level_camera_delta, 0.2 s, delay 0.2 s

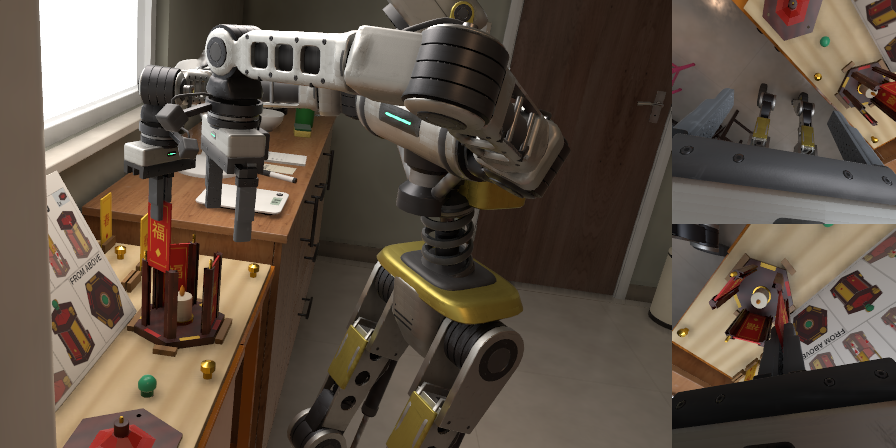R -249 393 1009, 0 100 1, -56 1 -83, 2. L -107 301 790, 0 100 0, -46 0 89, 110. Base. Camera 1373, 4 35 94, 99 -12 0

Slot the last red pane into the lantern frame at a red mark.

R500556500500500500498 B500500500
